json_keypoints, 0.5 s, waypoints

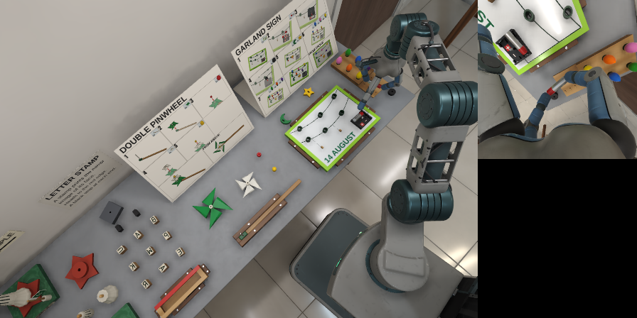R 436 -483 101, 1 -1 -100, 12 -99 1, 160, tips 0 -126 136, 32 0 158, 0 126 136, -33 0 159. Base. Camera 340 221 1040, 29 -18 -94, -75 -65 -11
{"arm": {"points": [435.5, -482.3, 220.8, 425.3, -393.5, 100.2, 447.0, -572.6, 101.5], "thumb": [0.0, -126.2, 135.8], "index": [31.6, 0.0, 158.2], "middle": [0.0, 125.8, 135.9], "ring": [-32.9, 0.0, 158.7]}, "base": [0.0, 0.0, 0.000]}

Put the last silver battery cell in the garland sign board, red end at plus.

{"arm": {"points": [408.2, -418.7, 221.3, 483.0, -369.1, 100.9, 332.6, -468.9, 101.6], "thumb": [0.0, -126.1, 136.0], "index": [26.0, 0.0, 156.3], "middle": [0.0, 126.1, 135.6], "ring": [-27.1, 0.0, 156.8]}}
